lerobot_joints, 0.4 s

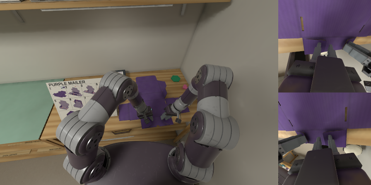R joints 15 24 38 106 47 29 -66, 349 -182 34, -5 38 -92, 11 -92 -39, 25. L joints -31 23 44 95 66 23 -25, 337 -74 33, -7 -38 -92, 12 -92 37, 25. Torso joints 705. Base. Head 0 52. Camera 17 -1 754, 61 0 -79, 0 -100 0
{"right_j1.pos": 14.6, "right_j2.pos": 23.5, "right_j3.pos": 38.3, "right_j4.pos": 106.4, "right_j5.pos": 47.0, "right_j6.pos": 29.3, "right_j7.pos": -66.3, "right_grip.pos": 27, "left_j1.pos": -31.3, "left_j2.pos": 23.0, "left_j3.pos": 43.9, "left_j4.pos": 94.6, "left_j5.pos": 66.4, "left_j6.pos": 23.3, "left_j7.pos": -25.4, "left_grip.pos": 27, "t1.pos": 705.4, "forward.pos": 0.0, "left.pos": 0.0, "turn_left.pos": 0.0, "pan.pos": 0.0, "tilt.pos": 52.0}

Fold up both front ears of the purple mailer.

{"right_j1.pos": 13.6, "right_j2.pos": 21.7, "right_j3.pos": 36.7, "right_j4.pos": 108.8, "right_j5.pos": 44.3, "right_j6.pos": 27.4, "right_j7.pos": -62.5, "right_grip.pos": 27, "left_j1.pos": -32.4, "left_j2.pos": 23.2, "left_j3.pos": 39.8, "left_j4.pos": 98.1, "left_j5.pos": 61.6, "left_j6.pos": 21.5, "left_j7.pos": -19.5, "left_grip.pos": 27, "t1.pos": 705.4, "forward.pos": 0.2, "left.pos": 0.0, "turn_left.pos": 0.0, "pan.pos": 0.1, "tilt.pos": 52.0}
